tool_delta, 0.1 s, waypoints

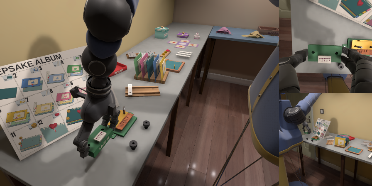R -125 408 389, -15 99 8, 43 -1 90, 99, tips 0 -63 176, 15 58 178, -15 58 178. Base. Camera 509, 1 54 84, 100 -1 0

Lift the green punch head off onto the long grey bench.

R489479550501500499484t500510500i500492500m500492500 B501500500
